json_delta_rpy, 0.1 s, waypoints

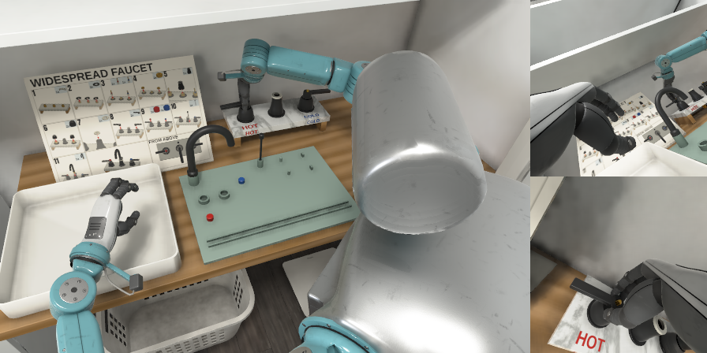R 665 -374 119, 4 1 -100, 67 -74 2, 23, tips 15 27 125, 22 64 125, 4 65 125. L 588 109 148, 35 -78 -52, -37 39 -84, 40, tips 15 -19 124, 21 -75 125, 4 -74 125. Base. Camera 81 375 709, 40 -60 -69, -82 -57 2

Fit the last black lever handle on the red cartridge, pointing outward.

{"right": {"position": {"x": 0.0, "y": 0.0, "z": 20.0}, "grip": 0.33, "thumb": {"thumb_x": 0.0, "thumb_y": -5.0, "thumb_z": 0.0}, "index": {"index_x": 0.0, "index_y": 6.0, "index_z": 0.0}, "middle": {"middle_x": 0.0, "middle_y": 6.0, "middle_z": 0.0}}, "left": {"position": {"x": -0.1, "y": -0.3, "z": -0.2}, "rotation": {"roll": 0.5, "pitch": 0.3, "yaw": 0.5}, "thumb": {"thumb_x": -0.5, "thumb_y": 0.5, "thumb_z": -0.3}, "index": {"index_x": 0.0, "index_y": -0.1, "index_z": 0.0}, "middle": {"middle_x": 0.0, "middle_y": -0.4, "middle_z": 0.0}}, "base": {"forward": -0.1, "left": 0.0, "turn_left": 0.0}}
